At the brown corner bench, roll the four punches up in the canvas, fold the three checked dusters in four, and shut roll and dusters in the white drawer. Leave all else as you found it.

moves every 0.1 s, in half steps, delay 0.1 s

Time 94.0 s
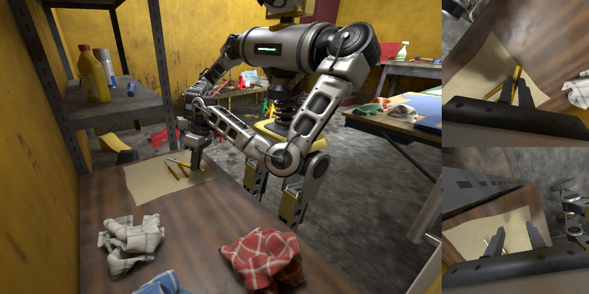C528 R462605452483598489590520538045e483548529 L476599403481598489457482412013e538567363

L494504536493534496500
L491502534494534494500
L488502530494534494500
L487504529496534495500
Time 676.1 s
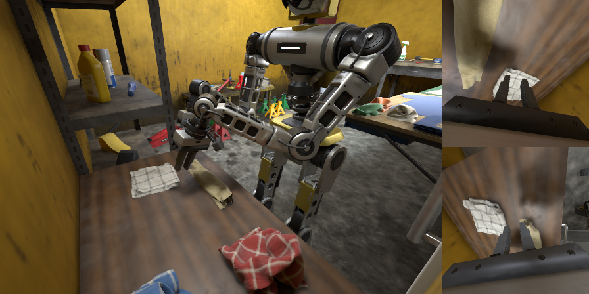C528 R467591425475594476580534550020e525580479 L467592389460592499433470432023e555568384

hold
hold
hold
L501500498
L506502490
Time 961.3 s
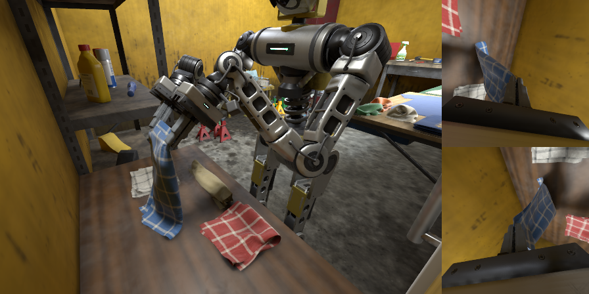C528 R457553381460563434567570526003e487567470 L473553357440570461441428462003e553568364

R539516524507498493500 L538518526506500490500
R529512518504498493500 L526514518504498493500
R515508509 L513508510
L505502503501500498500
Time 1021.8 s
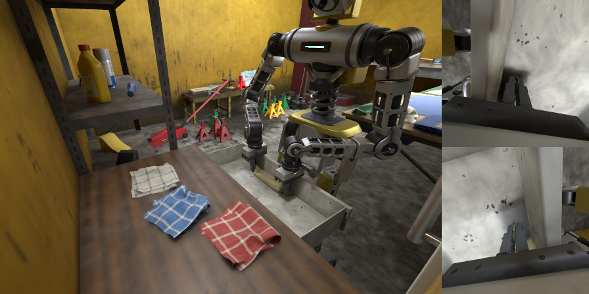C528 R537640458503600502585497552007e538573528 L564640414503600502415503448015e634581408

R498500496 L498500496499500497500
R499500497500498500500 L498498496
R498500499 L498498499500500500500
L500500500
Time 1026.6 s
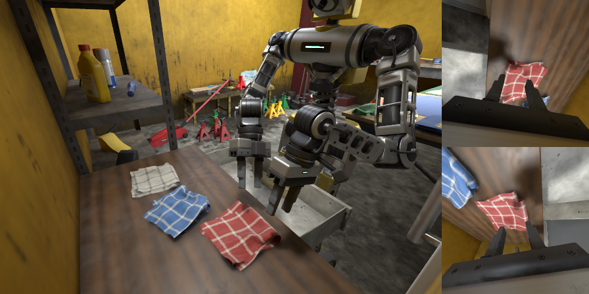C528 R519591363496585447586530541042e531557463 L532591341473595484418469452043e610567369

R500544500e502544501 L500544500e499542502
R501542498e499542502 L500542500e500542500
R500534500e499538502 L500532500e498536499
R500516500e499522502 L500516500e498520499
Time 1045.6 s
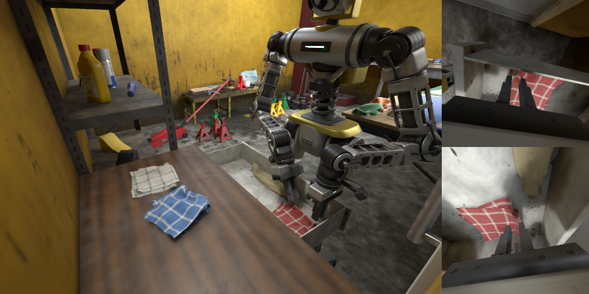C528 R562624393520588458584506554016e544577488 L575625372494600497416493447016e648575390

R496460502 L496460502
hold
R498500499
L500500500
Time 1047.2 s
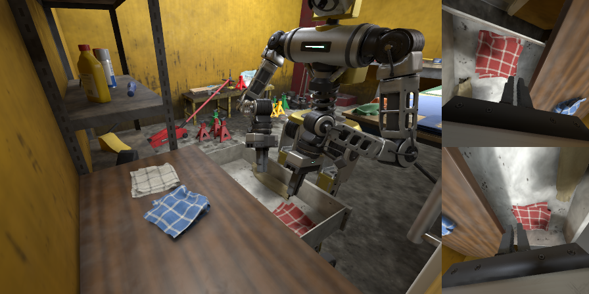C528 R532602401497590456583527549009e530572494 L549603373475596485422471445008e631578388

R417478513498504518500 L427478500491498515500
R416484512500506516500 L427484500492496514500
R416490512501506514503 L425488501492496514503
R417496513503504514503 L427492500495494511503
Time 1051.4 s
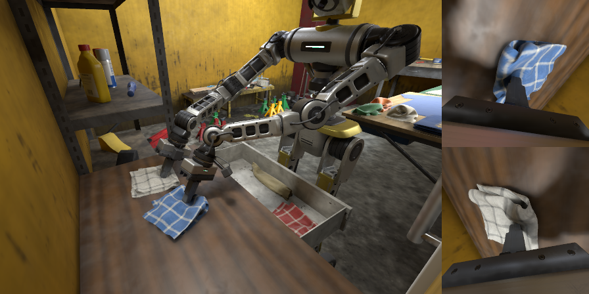C528 R446610405458586473572550547000e510548477 L471610372459586469443450435000e564550397

R501504503 L500508500501502498500
R506504506501500498500 L505508503
R511506509 L512508507501504498500
R519508511 L519510511501506498500
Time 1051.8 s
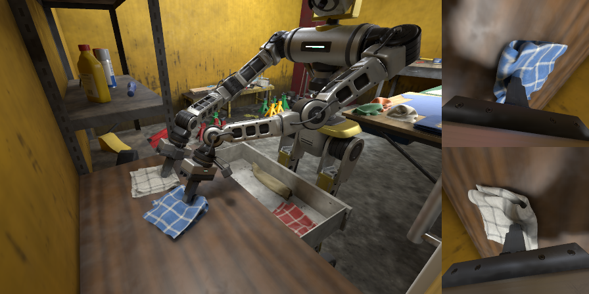C528 R447610406458587473573550547000e510548478 L471610373459586470442450436000e564550397

R522510514501498498500 L522514514502508497500
R523514516502498497500 L523518512502508497500
R523516516 L525520513502506497500
R525518517502500497500 L527522514503506495500
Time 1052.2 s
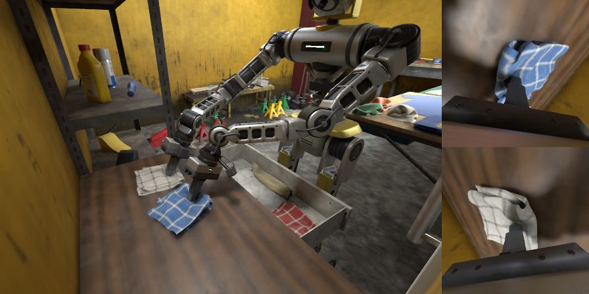C528 R451610408458587472572550548000e510552484 L475610375457586473439450439000e569556397

R526520518503500495500 L527524514503506495500
R525522520 L527526514503506495500
R525524520 L528528515504508493500
R527526521504498493500 L530530516502508492500
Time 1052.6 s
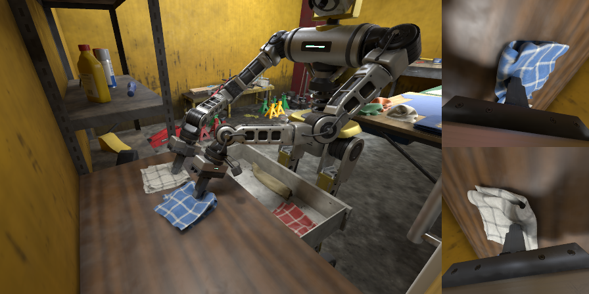C528 R456610411459587472572550548000e511555491 L479610378456586476435450443000e575562397

R529526522 L531530514502506492500
R529528522 L531532514505506491500
R529530522506500494500 L532532517505506491500
R529530522 L532534517505506491500
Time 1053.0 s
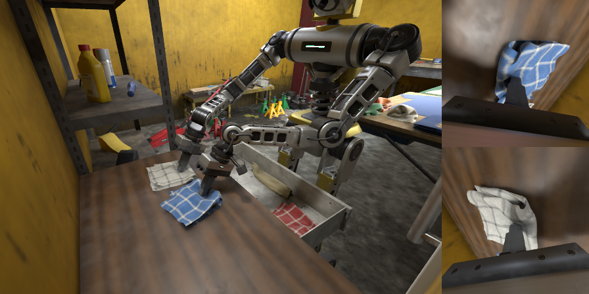C528 R461610414460587471572549549000e511558496 L484610381455587478432451446000e580566397

R529532525507500493500 L533534515505508491500
R529532525 L535534516504508490500
R528532524 L531536514504506490500
R524532519507498493500 L526534511
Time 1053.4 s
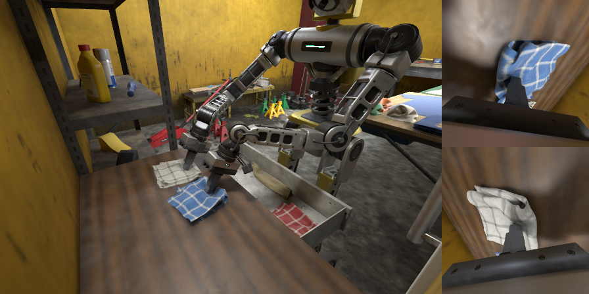C528 R465610417460587472572549549000e512559500 L488610384454587481429451450000e584569397

R518532516 L523534509505502491500
hold
L514534504504500490500
hold
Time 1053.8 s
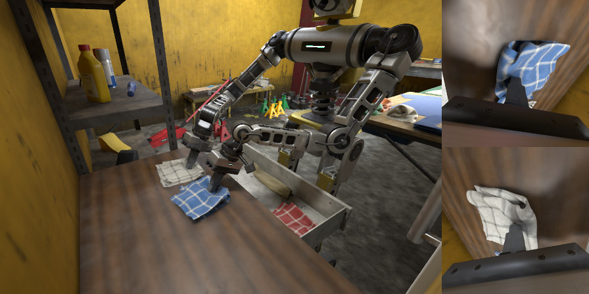C528 R467610419461588472572548550000e512560502 L489610385454587482428451451000e586570397

hold
hold
R508522510504500493500 L512526503
R511512509505500491500 L512516503505500491500
R509494508504500490500 L512502503506500490500
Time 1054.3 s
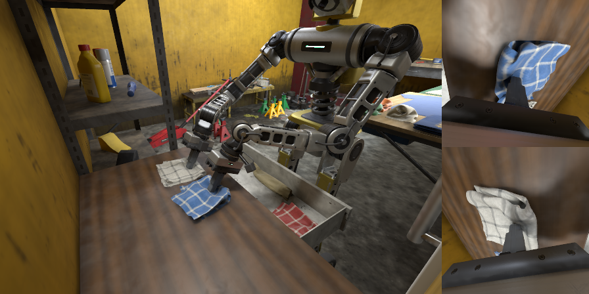C528 R468610419463589473573546550000e512560502 L490610385456588483427453450000e586570397

R506480506502500492510 L512488503505498491510
R505472503500498493506 L510478504504498493506
R510474499497496489500 L510476504506500494511
R516484493496496484508 L512482503509498494500
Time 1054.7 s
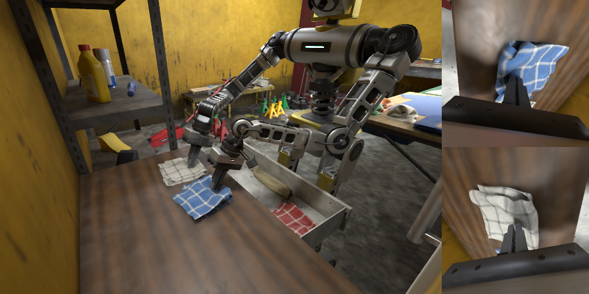C528 R470606420468591473575542551002e511559503 L492607386460591485425459448002e586570396

R523490486494494480518 L516488500510496492517
R532494478493494477500 L519492500511496490500
R538494469493494477509 L523492497511498490509
R543494461493492477500 L527492493511498490500
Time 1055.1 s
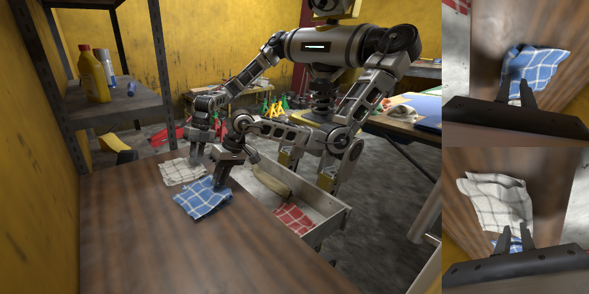C528 R475603417484593467579532553029e511558502 L496604386466594491424467444030e585569396

R550494453493492477509 L530494493512496488508
R554496446494494480500 L531496491513496489500
R555498445494494480504 L532498489511496490505
R548498452494494482500 L529500492507498493500
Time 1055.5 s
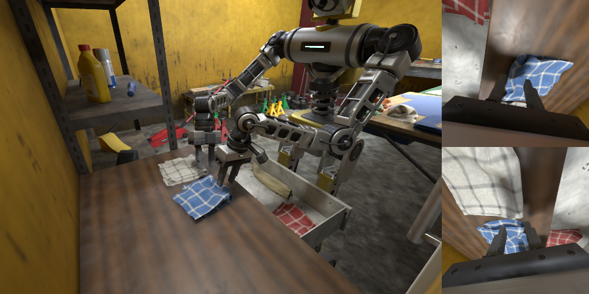C528 R488602404503592462580521556042e513558492 L504603384474597500423480439042e586569393

R535498465496496488500 L519500495506498494500
R520500482497498493500 L511500497
hold
hold
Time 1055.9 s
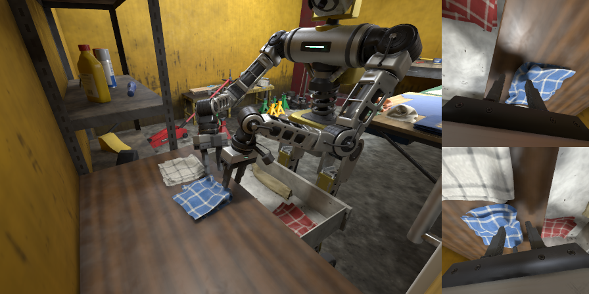C528 R493602400509591460580517557042e514558489 L506602384477597502424483438042e587570393

hold
R498504492507504497500 L496504488504506498500
R499508483511508493503 L491508476509512494503
R500510481511508493500 L490512475508514491500
R498514487511508493500 L492514483508512491500
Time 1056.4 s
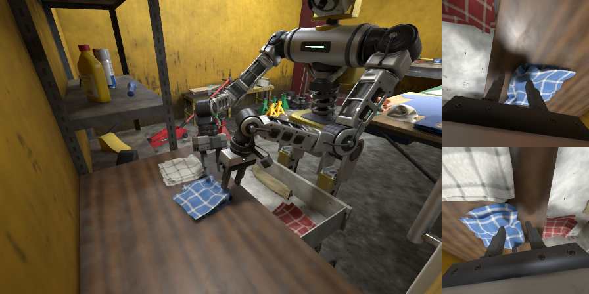C528 R493603398511592463582513555043e514557485 L506603381479598506420487441045e585568391

R498516492507504493500 L494514491507508493500
R500518493504500493500 L494518494504502493500
R499522495504498493500 L498524496504500493500
R499524497504498493500 L499524497504502493500
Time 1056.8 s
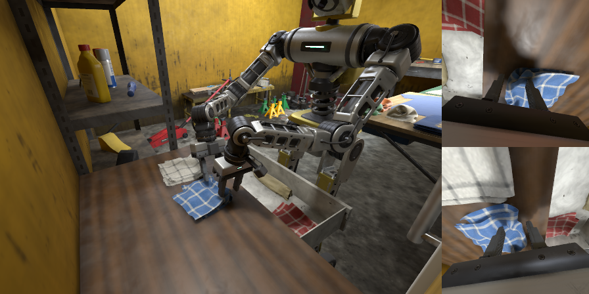C528 R492606396515594469584505554045e515554478 L504607378486598512417495445045e581564388

R498516499 L499516497503500495500
R498504499501500498500
hold
hold
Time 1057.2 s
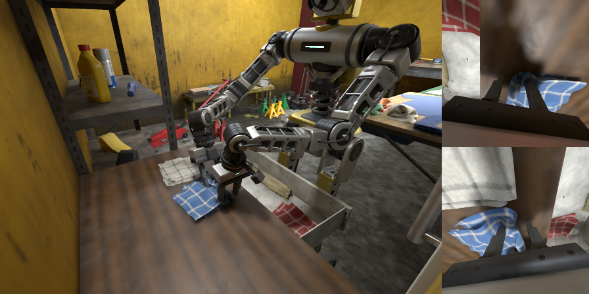C528 R492609395518594471584501554045e515553475 L504610378490598514416499445045e579562388

hold
hold
R502504501 L500502500
L500504500
R501504498 L501504503
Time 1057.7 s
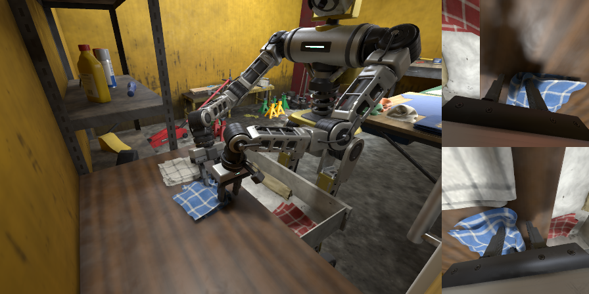C528 R492610395518594471584500554045e515553475 L504610378490598514416499445045e579562388

L501504503
R499502497 L500504500
L500504500
R500504500 L500506500
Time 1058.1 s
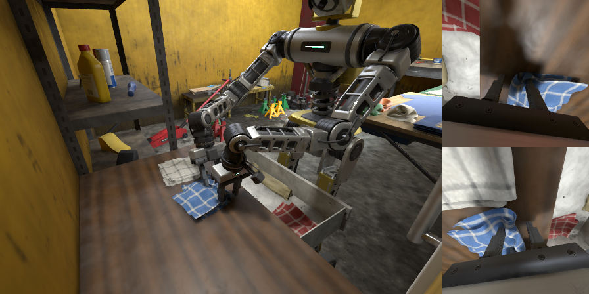C528 R492610395518594471584500554045e516553475 L504610378489598514416499445045e579562388

R500504500500500500494 L500506500500500500493
R502502501 L502506501
R503502499500500500494 L503506502501500498489
R502504501
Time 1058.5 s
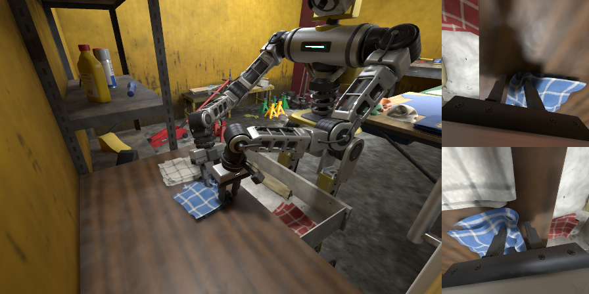C528 R493610395518594471584501554033e516553475 L504611378489598514416498445033e579563388

R503504502500500500495 L505506503501500498494
hold
R503504502502500501494 L505508503501500498495
R503506502
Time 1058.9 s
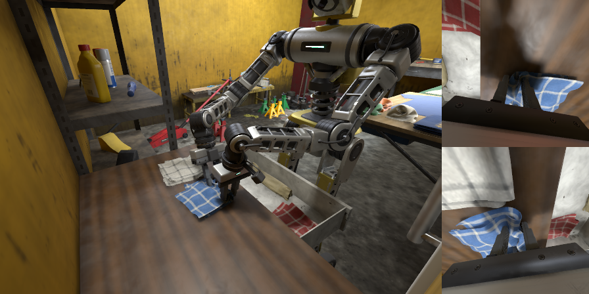C528 R493610395517594471584501554023e516553475 L504611378489598514416498445023e580563388

R503506502501500498494 L505508503501500498494
R503506502 L505508503
R503506502501500498494 L506508501501500498494
L508510502
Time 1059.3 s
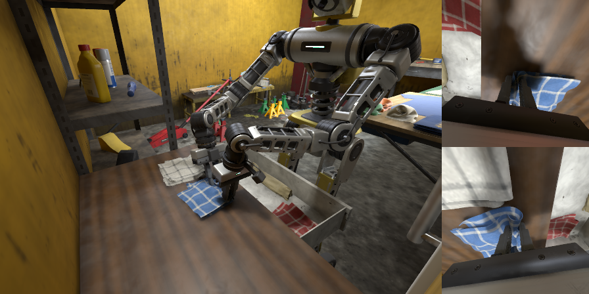C528 R494610395518594471584501554013e516554476 L504611379489598514416498445012e580563388

R503506502500500500495 L505510503501500498496
L505510503
R502510504 L506510501
L506508501
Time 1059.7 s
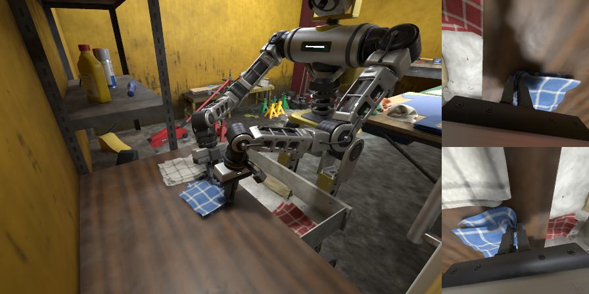C528 R494610395517594470584502554009e516554476 L505611379488598514416498445008e581564388

R504510505 L505510503
L505510503
hold
hold
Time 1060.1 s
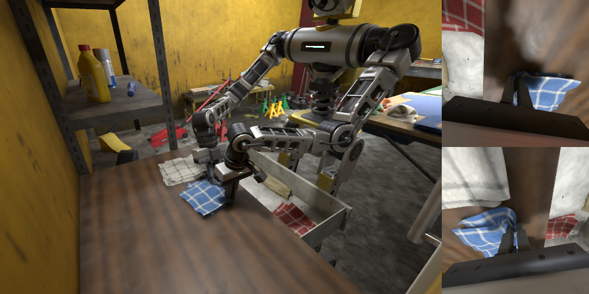C528 R495610395517594470584502554009e516555477 L505611379488598514416498445008e581564389

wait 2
R501506505 L504506500
R501504505 L504502500
hold
R501504503
hold
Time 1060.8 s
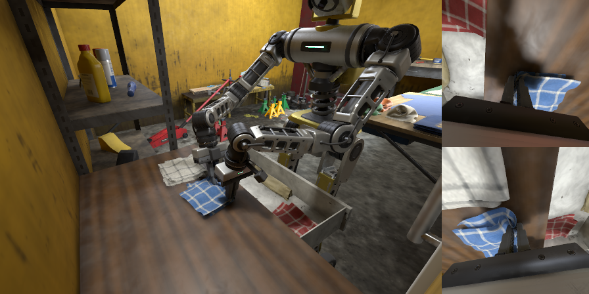C528 R495610396518594470584501554008e516555477 L506610379489598514416498445008e582565389

hold
hold
R499502502 L501502498501500498497
L501500498
R499502502
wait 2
L500502500500500500490
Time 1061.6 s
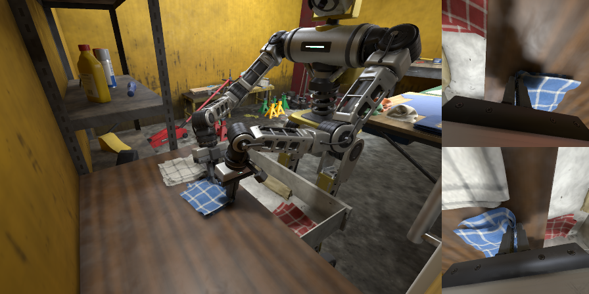C528 R495610396518594470584501554008e516555477 L506610379490598514416499445005e581564388

hold
hold
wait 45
R499500502
R499498502
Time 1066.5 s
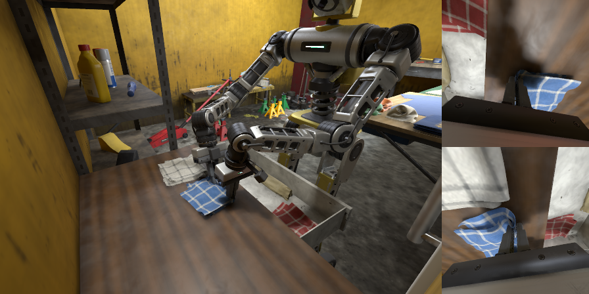C528 R495610396518594471584501554008e516555477 L506610379489598514416499445004e581564388

R499498502
hold
R500500500
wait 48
R500496500499500502500 L500496500499500502500
R500490500498500503500 L498490499498500503500
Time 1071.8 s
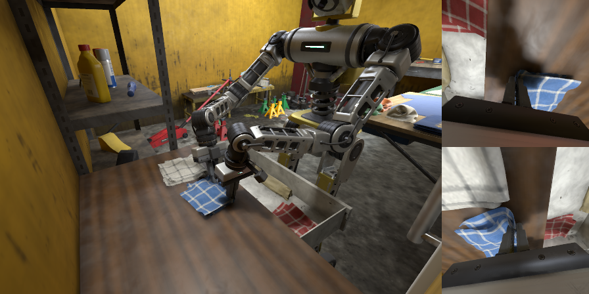C528 R494609396518594471584501554007e516555478 L506610379489598514416499445004e581564388

R498482499497500505500 L498484499496500507500
R498478499496500507500 L500478500493500507500
R498476499495500509500 L500476500493500507500
R500476500495500509500 L498476499495500509500
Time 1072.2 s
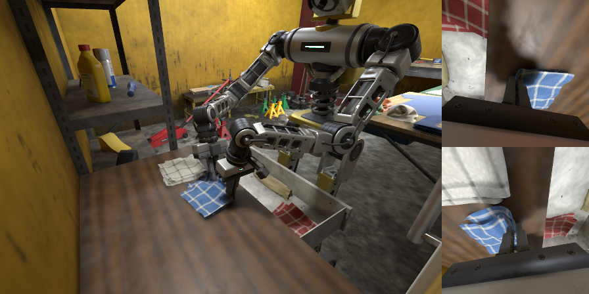C528 R494605396514594468584506554007e515556481 L506606379485598510416493445004e584566388

R500476500495500509500 L498476499495500509500
R500478500495500509500 L500476500495500509500
R500482500496500507500 L500480500496500507500
R498488499495500504500 L498488499497500505500
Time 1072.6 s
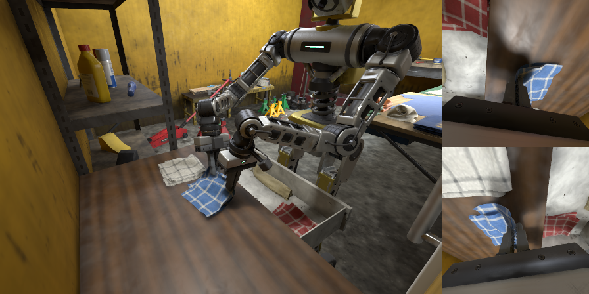C528 R494600396507593464583514554007e514556484 L506601379478597507417485446004e586567388

R498494499 L498494499
R500498500500500500495
hold
hold
